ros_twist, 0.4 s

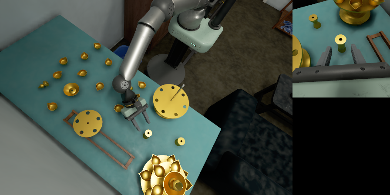R 787 166 104, 20 74 -64, 97 -26 1, 48. Camera 968 186 808, -39 -12 -91, -58 80 15

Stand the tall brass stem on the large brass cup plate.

twist: {linear: {x: 0.004, y: 0.017, z: -0.024}, angular: {x: 0.00, y: 0.00, z: 0.00}}
gripper: {position: 0.048}
